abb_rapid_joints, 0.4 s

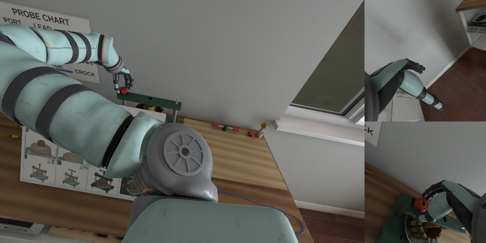R joints 115 29 113 99 -100 -50 24, 331 -656 1009, 0 1 -100, -30 -95 -1, 43, tips 12 11 104, 18 67 106, 3 67 105. L joints -15 92 49 125 115 -93 62, 396 397 1072, 0 0 -100, -100 0 0, 81, tips 13 10 103, 18 -89 104, 3 -89 105. Torso joints 211. Base. Head -85 38. Camera 87 -85 1345, -3 -79 -62, -98 -9 17
T_ROB_R: MoveAbsJ [115.4,28.6,113.2,99.2,-99.9,-50.0,23.9], vmax, fine, tool0;
T_ROB_R: g_MoveTo 43.2;
T_ROB_R: Set_thumb [12.1,11.5,104.1];
T_ROB_R: Set_index [18.0,67.2,105.7];
T_ROB_R: Set_middle [3.1,67.4,105.3];
T_ROB_L: MoveAbsJ [-15.3,91.7,49.2,125.3,114.6,-93.0,61.7], vmax, fine, tool0;
T_ROB_L: g_MoveTo 80.6;
T_ROB_L: Set_thumb [12.7,10.3,103.3];
T_ROB_L: Set_index [17.8,-89.0,104.3];
T_ROB_L: Set_middle [3.5,-89.5,105.3];
Set_torso [210.7];
Set_base [0.0,0.0,0.0];
Set_head [-85.0,38.0];

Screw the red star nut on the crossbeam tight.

T_ROB_R: MoveAbsJ [129.9,41.2,117.6,106.3,-67.2,-49.4,-58.1], vmax, fine, tool0;
T_ROB_R: g_MoveTo 43.8;
T_ROB_R: Set_thumb [11.5,11.0,104.1];
T_ROB_R: Set_index [18.0,67.0,105.7];
T_ROB_R: Set_middle [3.1,67.1,105.3];
T_ROB_L: MoveAbsJ [-15.2,91.8,49.5,125.2,115.0,-93.2,61.8], vmax, fine, tool0;
Set_torso [209.0];
Set_base [-0.1,0.0,0.0];
Set_head [-84.9,38.0];
